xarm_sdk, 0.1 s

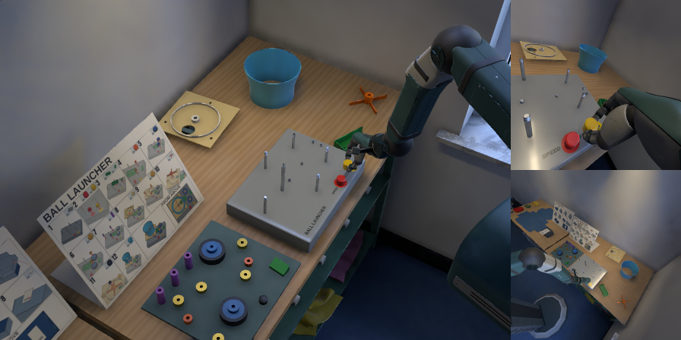R 620 -111 950, 18 25 -95, 80 -59 0, 9, tips 15 31 124, 15 64 125, 6 45 63. Base. Camera -129 884 2249, 51 -44 -74, -65 -76 0
arm.set_servo_cartesian([620.2, -111.1, 950.3, -179.9, -18.0, 53.5])
arm.set_gripper_position(78)
arm.move_thumb(15.4, 30.6, 124.0)
arm.move_index(15.4, 64.0, 125.0)
arm.move_middle(6.4, 44.9, 62.9)
base.move(0.0, 0.0, 0.0)

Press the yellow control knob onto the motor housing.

arm.set_servo_cartesian([634.9, -143.4, 943.2, -179.9, -18.0, 51.0])
arm.set_gripper_position(0)
arm.move_thumb(16.8, 49.7, 117.9)
arm.move_index(18.1, 44.3, 118.1)
arm.move_middle(6.4, 45.0, 62.9)
